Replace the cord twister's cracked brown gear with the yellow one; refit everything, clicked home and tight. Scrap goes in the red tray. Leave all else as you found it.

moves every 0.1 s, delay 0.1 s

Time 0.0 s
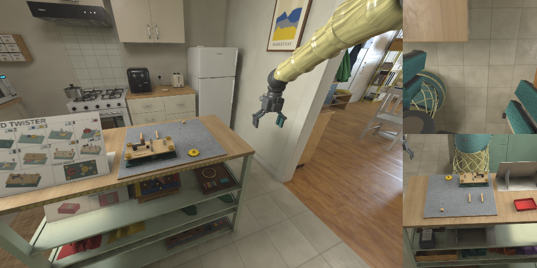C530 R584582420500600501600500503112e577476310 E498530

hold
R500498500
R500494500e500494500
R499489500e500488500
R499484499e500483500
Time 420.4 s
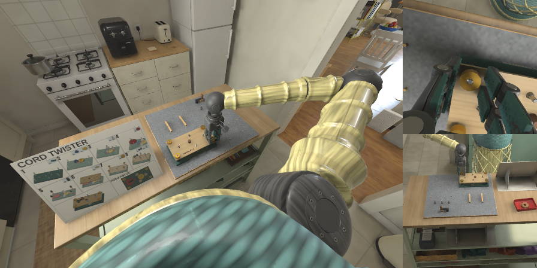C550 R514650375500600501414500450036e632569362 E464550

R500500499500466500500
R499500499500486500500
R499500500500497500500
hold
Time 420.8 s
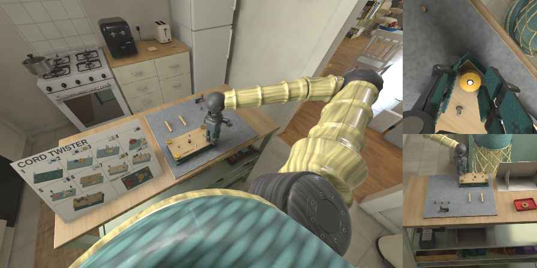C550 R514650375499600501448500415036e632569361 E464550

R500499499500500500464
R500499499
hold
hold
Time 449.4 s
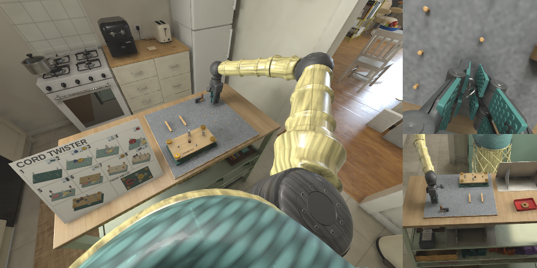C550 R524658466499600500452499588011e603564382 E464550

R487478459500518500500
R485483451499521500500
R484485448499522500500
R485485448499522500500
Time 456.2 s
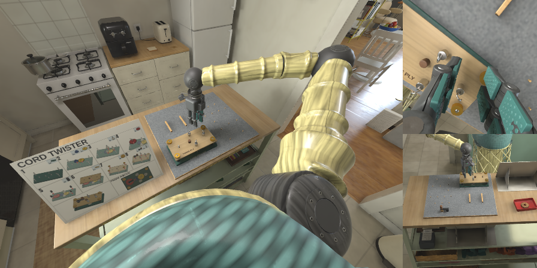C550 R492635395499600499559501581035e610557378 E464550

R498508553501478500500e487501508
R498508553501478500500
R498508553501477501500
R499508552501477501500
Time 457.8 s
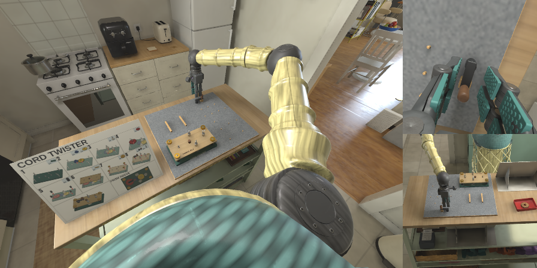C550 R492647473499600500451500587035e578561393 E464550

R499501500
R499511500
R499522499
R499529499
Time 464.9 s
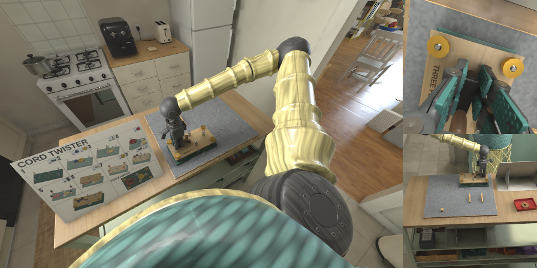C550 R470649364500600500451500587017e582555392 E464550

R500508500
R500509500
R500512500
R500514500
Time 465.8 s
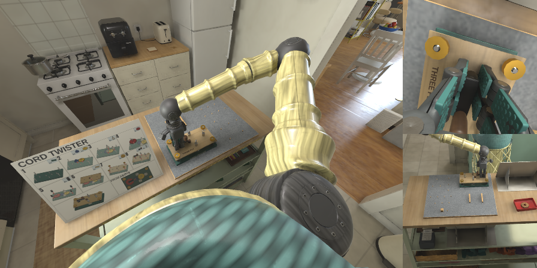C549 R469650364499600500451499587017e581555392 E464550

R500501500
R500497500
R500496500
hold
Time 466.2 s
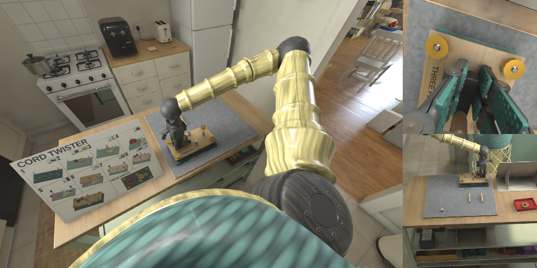C550 R470649364499600500451500587017e581555391 E464550

hold
R500500499
R500501499500499500518
hold
hold
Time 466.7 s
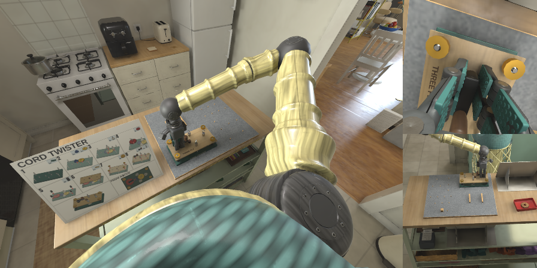C550 R470650364499600500450500587026e581555391 E464550

hold
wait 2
R500490500e504499499
R499479500e506495498
R499470499e505488496
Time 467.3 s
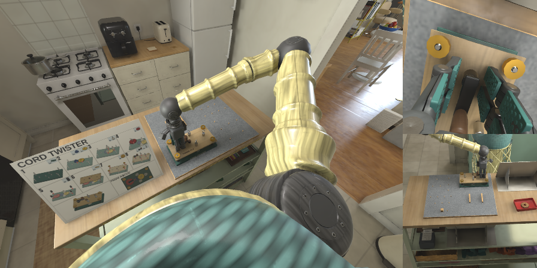C550 R470648364499600500450500587036e582555391 E464550

R500466499e506486495
R501463500e508487494
R504464502500500499540e511487494
R514467507500500500540e522491489
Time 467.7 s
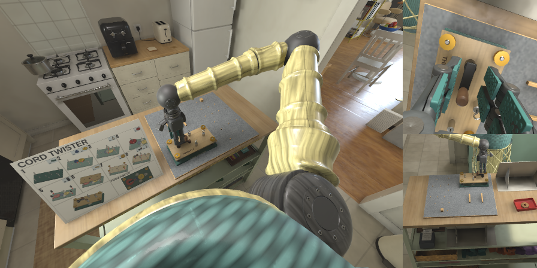C550 R470633364499600500450499587035e586549389 E464550

R524470512500500500538e535498485
R534476515e543506482
R539480517e546511479
R541482519
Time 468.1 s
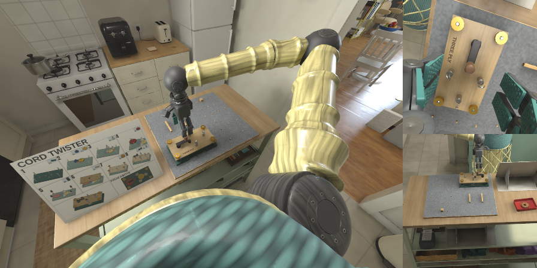C550 R480620368499600500450499587080e599548383 E464550

R542483519
R543483519
R542483520
R541483520
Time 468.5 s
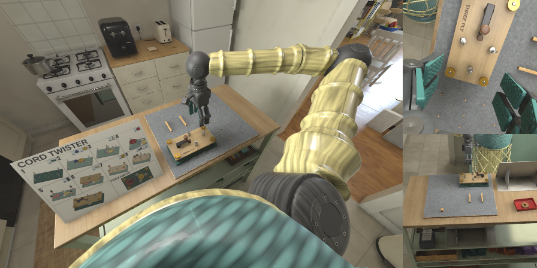C550 R499612377498600500450499587080e620555371 E464550

R540484518
R533487515
R523491511
R511496506
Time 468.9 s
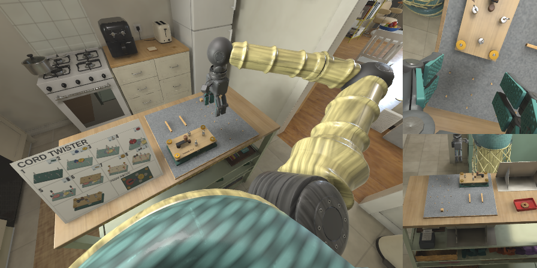C550 R516605384498600500450499587080e633564359 E464550

hold
hold
hold
hold
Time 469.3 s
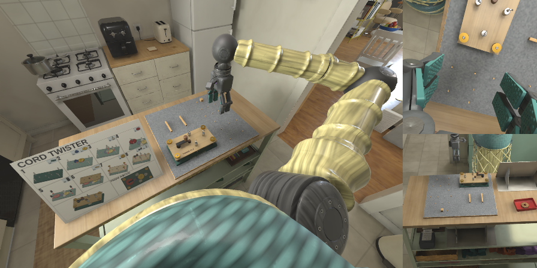C550 R519604386499600500450499587080e635565358 E464550

hold
hold
hold
R500499499
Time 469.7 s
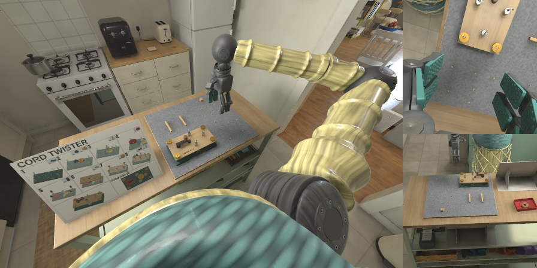C550 R519604386499600501450499587080e635565358 E464550

hold
hold
hold
hold
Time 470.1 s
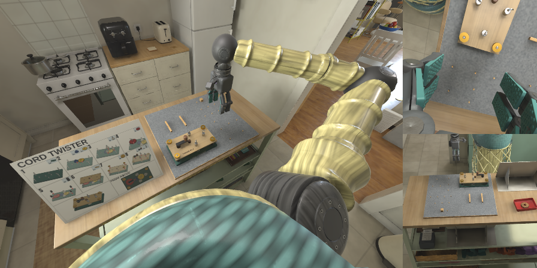C550 R519604386499600501450499587080e635565358 E464550

done
